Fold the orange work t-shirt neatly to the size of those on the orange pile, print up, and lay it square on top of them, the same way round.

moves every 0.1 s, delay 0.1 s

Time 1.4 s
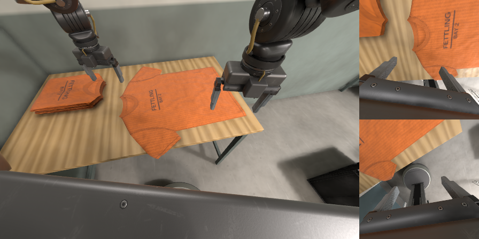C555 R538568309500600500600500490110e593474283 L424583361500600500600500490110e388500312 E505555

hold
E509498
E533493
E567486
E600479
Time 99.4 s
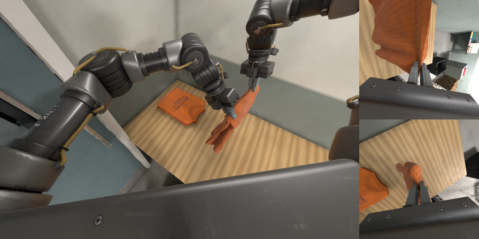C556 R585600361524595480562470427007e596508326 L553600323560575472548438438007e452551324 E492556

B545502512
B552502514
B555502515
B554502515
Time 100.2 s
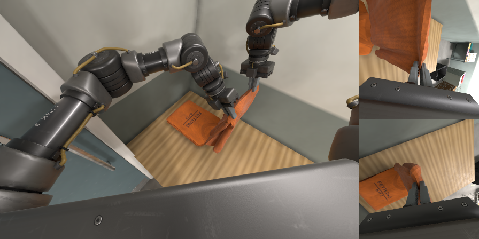C556 R585601360524595480562469428007e597507323 L553600322561574471548437439007e452550321 E492556

hold
hold
hold
hold
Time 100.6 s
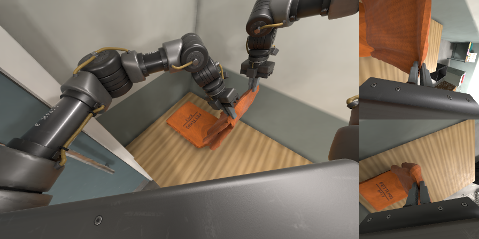C556 R585601360523595480562469428007e595508326 L553600322560575472548438439007e451550323 E492556

hold
hold
hold
hold
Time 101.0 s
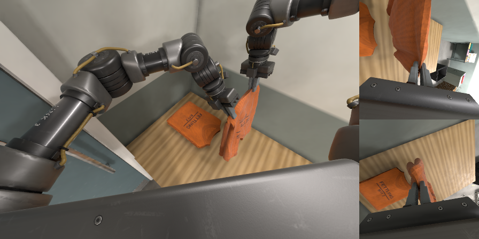C556 R585601360524595480562469428007e597507325 L553600322561574472548437439007e452550322 E492556

hold
hold
B500500500
hold
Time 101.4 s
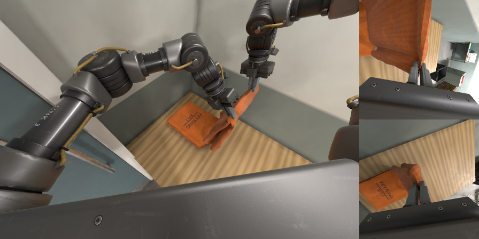C556 R585601360524595480562469427007e596508326 L553600322560574472548438439007e451551324 E492556

hold
hold
hold
hold
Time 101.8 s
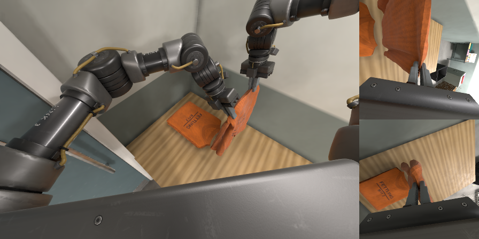C556 R585601360524595480562469428007e596507326 L553600322560574472548437439007e451550323 E492556

hold
hold
hold
hold
